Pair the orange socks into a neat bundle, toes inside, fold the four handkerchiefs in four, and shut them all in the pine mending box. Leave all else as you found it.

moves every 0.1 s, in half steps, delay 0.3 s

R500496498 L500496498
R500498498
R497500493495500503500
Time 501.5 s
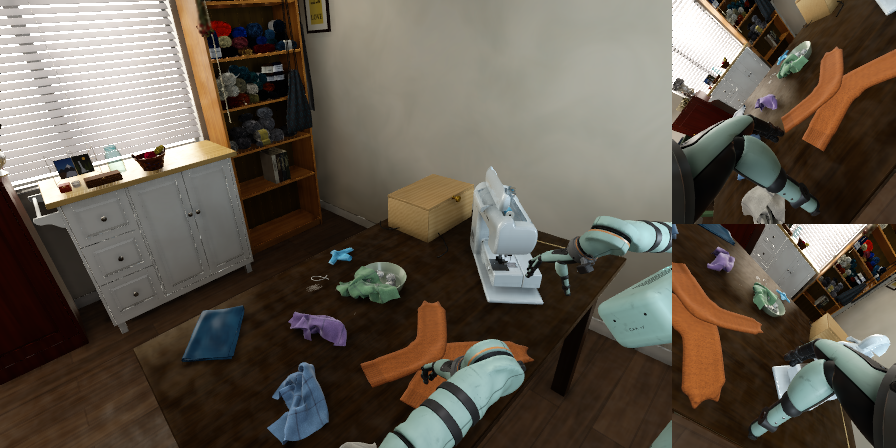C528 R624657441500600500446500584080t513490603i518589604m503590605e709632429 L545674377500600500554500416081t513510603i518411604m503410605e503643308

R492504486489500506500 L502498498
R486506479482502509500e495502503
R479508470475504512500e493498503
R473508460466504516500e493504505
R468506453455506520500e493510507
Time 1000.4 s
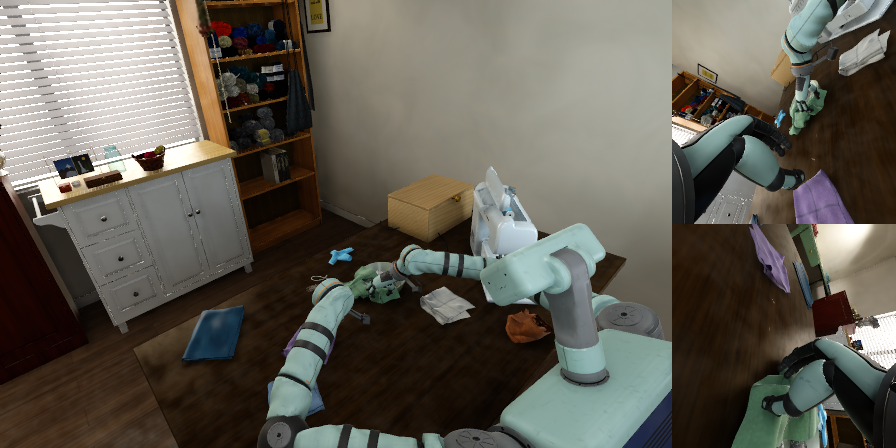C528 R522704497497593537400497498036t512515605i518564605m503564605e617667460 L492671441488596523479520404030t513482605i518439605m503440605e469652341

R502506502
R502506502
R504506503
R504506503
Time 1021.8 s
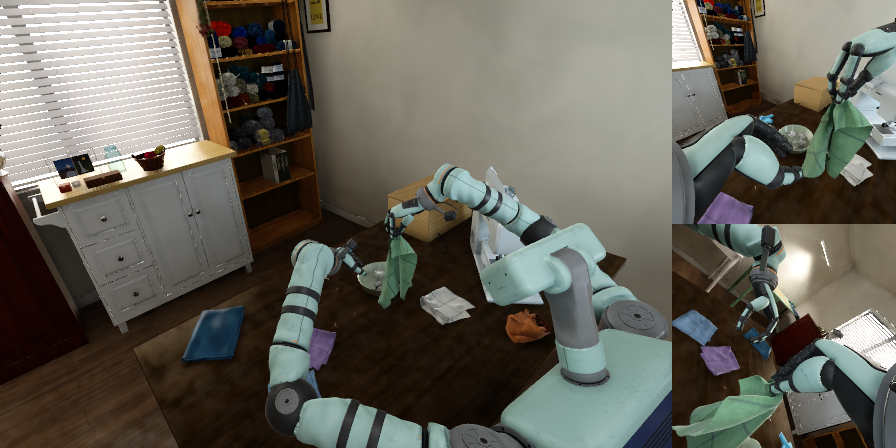C528 R530629465475596512403474502000t512534606i518543606m503542607e625632461 L507641447569570516526497403022t513478605i518444605m503444605e472642351

L522482510499490482500
R502496498496500497500 L522484510499492482500
L522484510501492484500
R502498500496500499500 L520484512501492486500
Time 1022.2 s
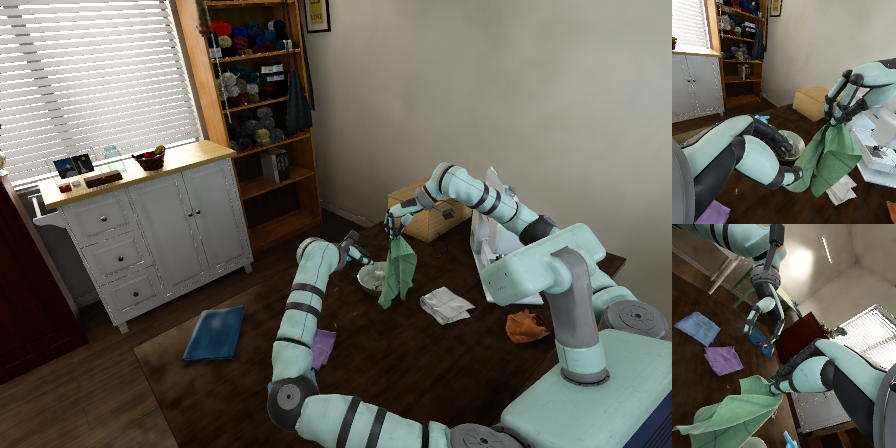C528 R530629465477597508403477503000t512534606i518543606m503542607e624631461 L511636451578558522532492406022t513478605i518444605m503444605e473642353

R502496500496500499500 L518486510501494486500
R502496498 L511492504500496490500
hold
L502496498
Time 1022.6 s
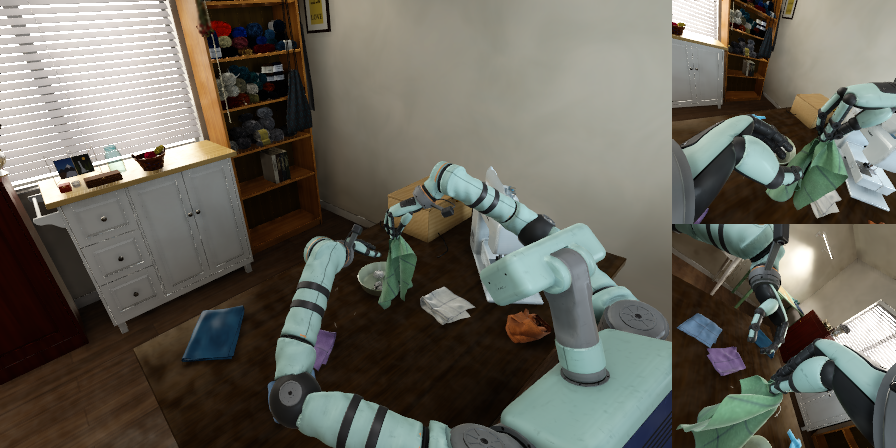C528 R530629465479598506402478504000t512534606i518543606m503542607e623631461 L516633454584548526537487408022t513478605i518444605m503444605e474642355

hold
hold
hold
hold
hold
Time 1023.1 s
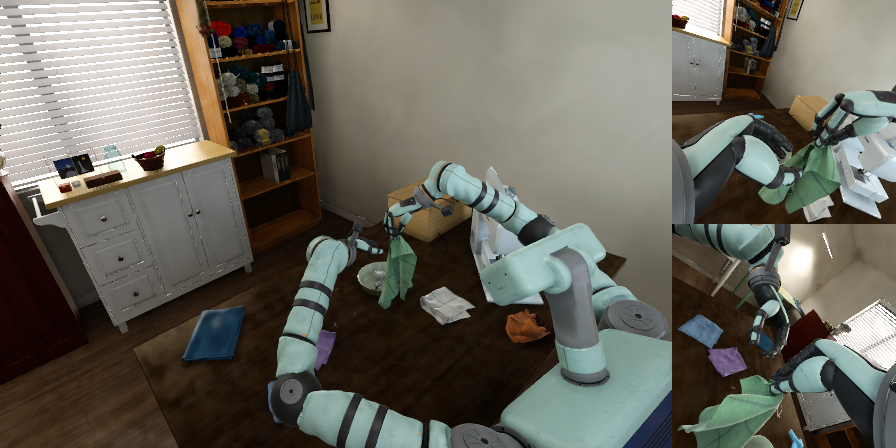C528 R530629465479598505402479504000t513534606i518543606m503542607e623631461 L517632455585544528538485408022t513478605i518444605m503444605e474642355

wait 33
L512502500
L522508502
L527512505
L529512508
L531512508
L529512506
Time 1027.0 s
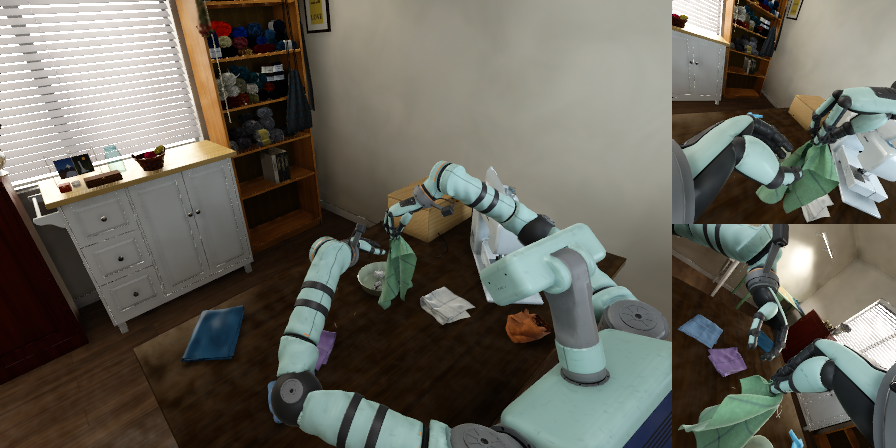C528 R530629465479598505402479504000t513534606i518543606m503542607e623631461 L519633455585544528538486408022t513478605i518444605m503444605e474643356

L527510505
L524508505
L514502503
L506498499
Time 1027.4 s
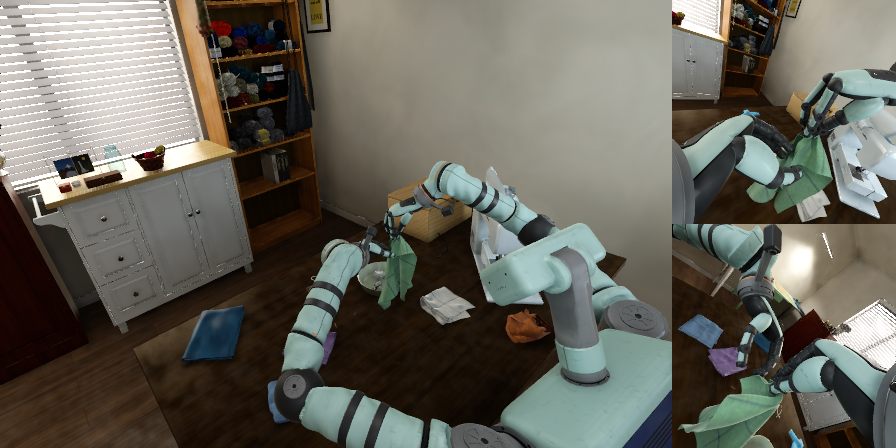C528 R530629465479598505402479504000t513534606i518543606m503542607e623631461 L526637457585544528538486408022t513478605i518444605m503444605e475643358

hold
hold
hold
hold
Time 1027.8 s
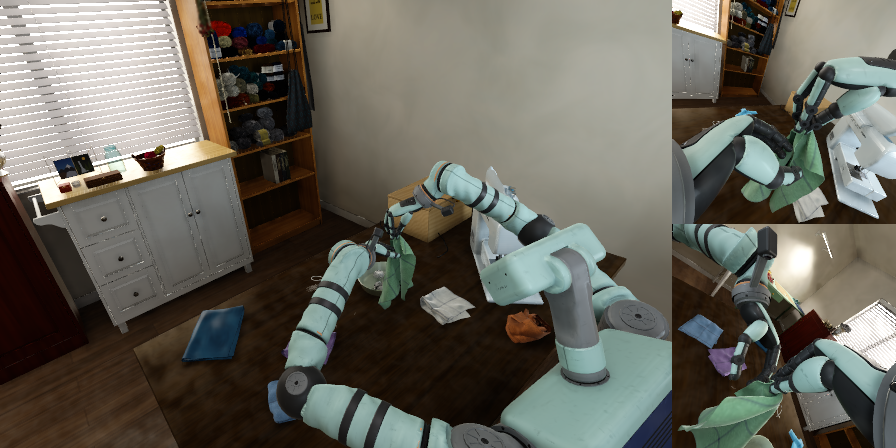C528 R530629465479598505402479504000t513534606i518543606m503542607e623631461 L529638458585544528537486408022t513478605i518444605m503444605e475644359

hold
hold
hold
hold
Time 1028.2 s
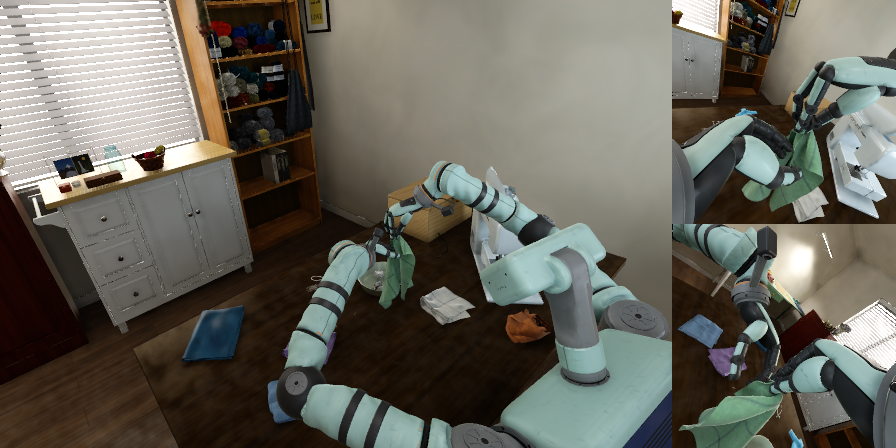C528 R530629465479598505402479504000t513534606i518543606m503542607e623631461 L529638458585544528538486408022t513478605i518444605m503444605e475644359

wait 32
L506500501
L512502502
L513502505
L513502505
L514502503
L512502502
L508500502
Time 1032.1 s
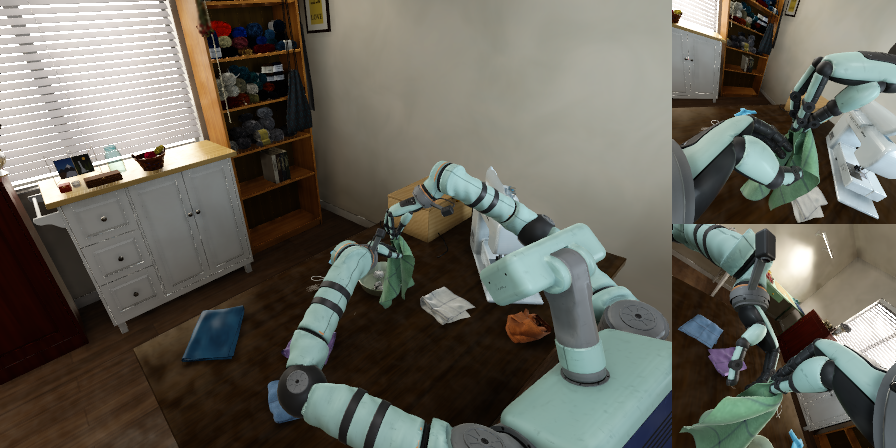C528 R530629465479598505402479504000t513534606i518543606m503542607e623631461 L530639459585544528538486408022t513478605i518444605m503444605e476644360

hold
hold
hold
hold
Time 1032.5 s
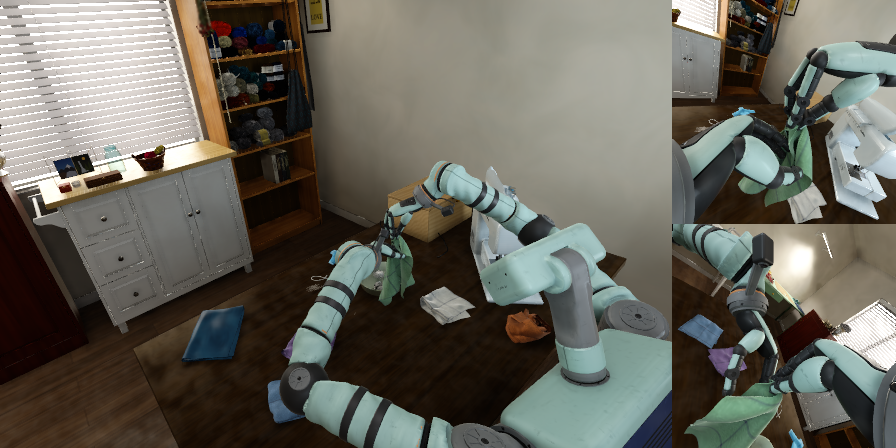C528 R530629465479598505402479504000t513534606i518543606m503542607e623631461 L532640460585544528538486408022t513478605i518444605m503444605e476644362

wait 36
L504496499503500493500
L504494499505498485500
L504492501508498481500
L504494501508496479500
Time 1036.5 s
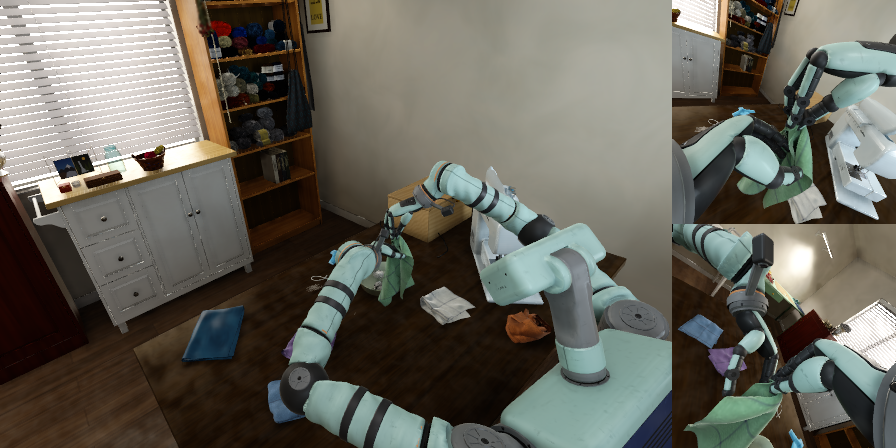C528 R530629465479598505402479504000t513534606i518543606m503542607e623631461 L532640460586544528537486408022t513478605i518444605m503444605e476644362

L506494501508496479500
L506492501510496480500
L506494499510498482500
L506494499507498485500
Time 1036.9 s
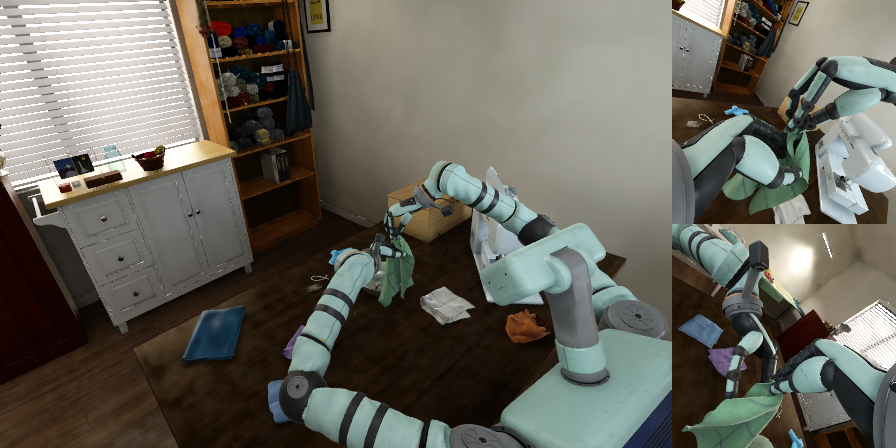C528 R530629465479598505402479504000t513534606i518543606m503542607e623631461 L533639460590529532537485409022t513478605i518444605m503444605e476648361

L504496499504498491500
hold
L502496498
hold
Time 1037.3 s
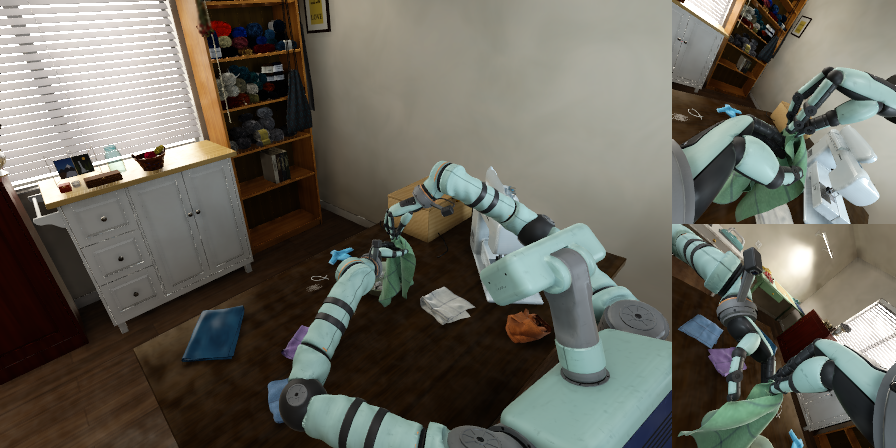C528 R530629465479598505402479504000t513534606i518543606m503542607e623631461 L534638461592515535537485408022t513478605i518444605m503444605e475653360

hold
hold
hold
hold
hold
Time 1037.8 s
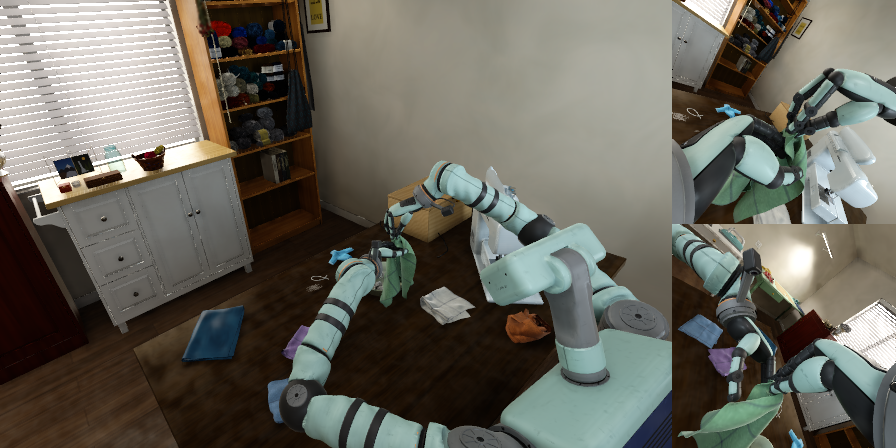C528 R530629465479598505402479504000t513534606i518543606m503542607e623631461 L534638461592515535537485408022t513478605i518444605m503444605e475653360

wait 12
L482492490t500503500i500497500m500497500
L459488482
L451488478
L453488479
R502498498500502498500 L461492480500500502500
R504498499500506498500 L471496482499500504500
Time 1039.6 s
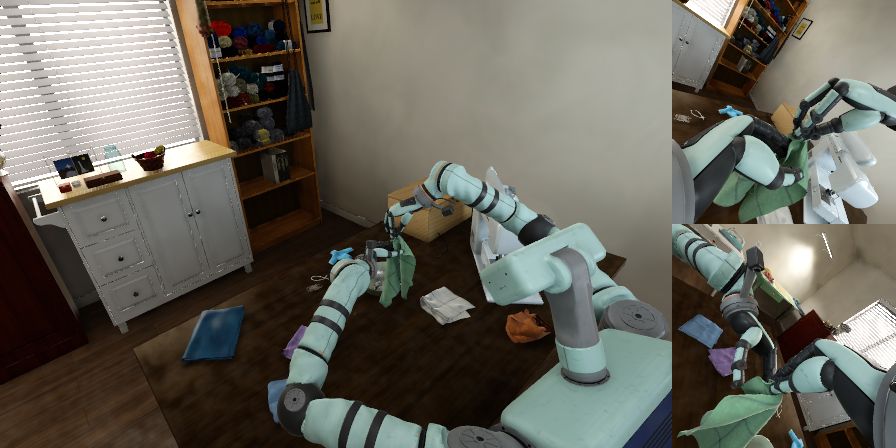C528 R530629465479598505402479504000t513534606i518543606m502542607e623631461 L529637459592515535537485408025t513480605i518442605m503442605e474654357

R504496499500514500500 L477498483501500506500
R502496498500520500500 L480498486500498510500
R503496496500522500500 L484502487500498512500
R505496497500522500500 L484508487500498512500
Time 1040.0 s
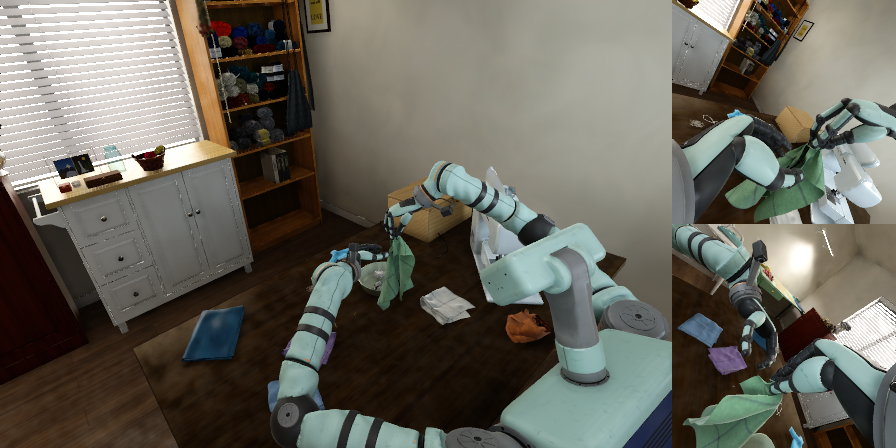C528 R530629465480598505402480506000t513534606i518543606m502542607e623630460 L520636456592516535538485409027t513481605i518441605m503441605e472655352

R505496497500522498500 L484510487500498512500
R504498499498524498500 L486512487499498514500
R506496499500526500500 L488514488499498514500
R506496499500526498500 L490516490500498512500e498496491
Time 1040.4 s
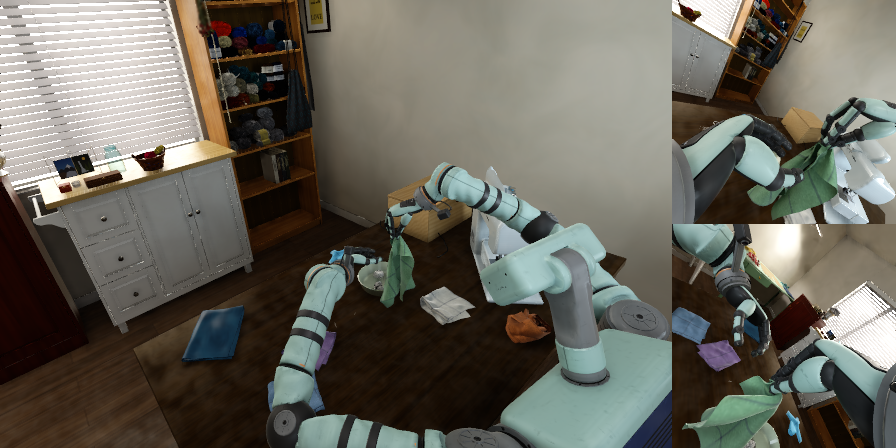C528 R531629465481598508405479522000t513534606i518543606m503542607e625628460 L515637453590523537540489409027t513481605i518441605m503441605e471654348

R507496497500526498500 L490516490499498514500
R507496497500526500500 L492516490499498514500
R506496499500526500500 L493518493499496514500
R506498499498526498500 L495518493499496514500
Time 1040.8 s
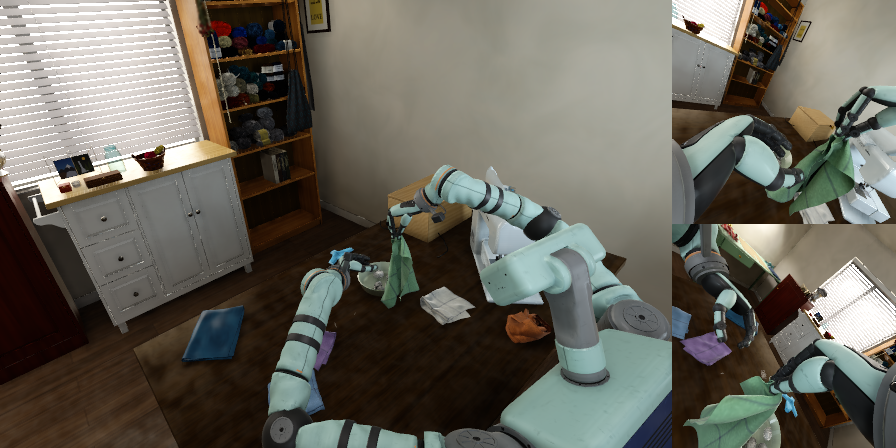C528 R531629465484598511410481540000t513534606i518543606m503542607e625624459 L512641451587532538542493410027t513481605i518441605m503441605e470653345

R507496497498526498500 L497516493499498514500
R507496497500526498500 L497514495497498514500
R506496499502526500500 L501512496498498512500
R506496499502526502500 L503512496498498510500
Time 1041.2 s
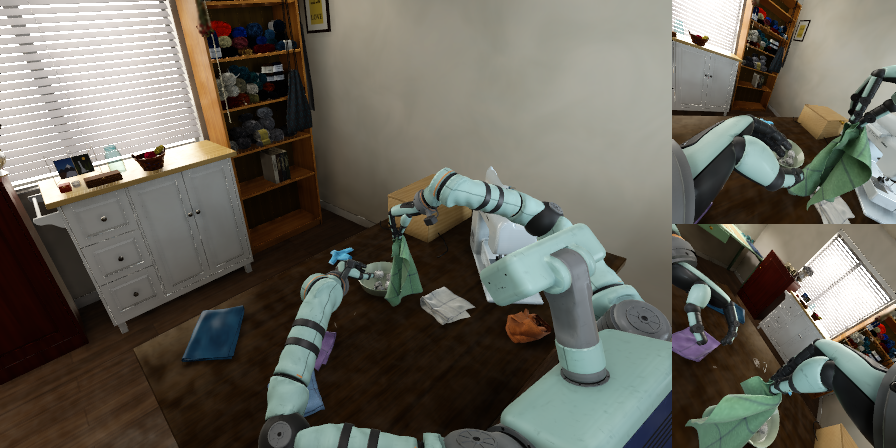C528 R532629465488598513420482557000t513534606i518543606m503542607e624620457 L509646449582541540545497411027t513481605i518441605m503441605e469652342

R507498497500528502500 L500510498498496510500
R505498497500528500500 L500508498498496510500
R504496499502526500500 L502510498498496508500
R506496499502524502500 L503510496498496508500
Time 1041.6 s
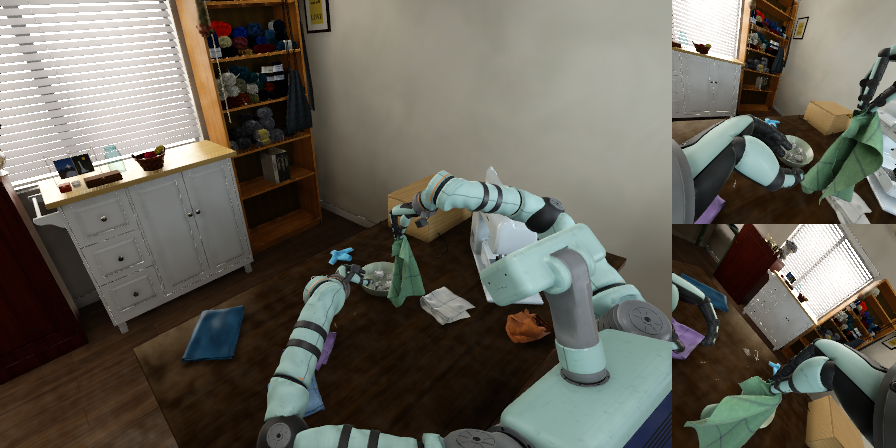C528 R533629466490598516433482572000t513534606i518543606m503542607e622616454 L509650448577549541547500412027t513481605i518441605m503441605e469652341

R507496497502524502500 L503508496498498508500
R506496499502524502500 L502506498498498510500
R504496499502524502500 L502506498498496508500
R504496499500524500500 L502508498498496508500
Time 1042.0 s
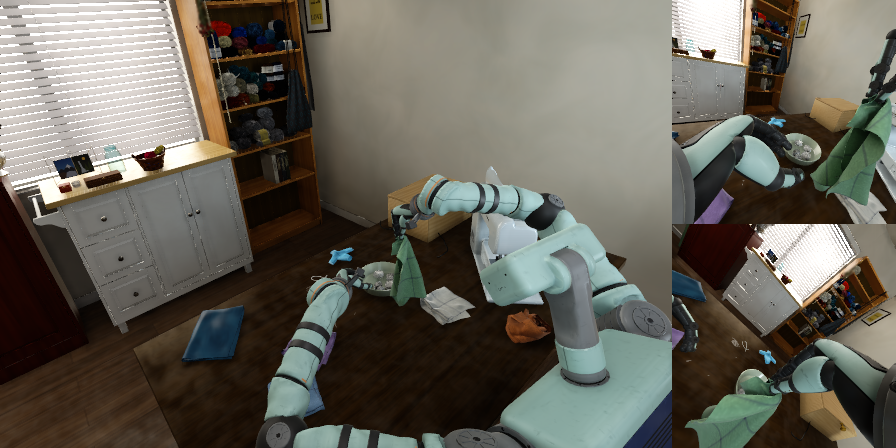C528 R534629466493598518450481584000t513534606i518543606m503542607e620611451 L508653448572554542549502413027t513481605i518441605m503441605e469651340

R505498497500522500500 L502508498498498508500
R504496499502522502500 L502506498498498508500
R506496499502520502500 L504506499498498508500
R506496499500520500500 L504504499499498506500
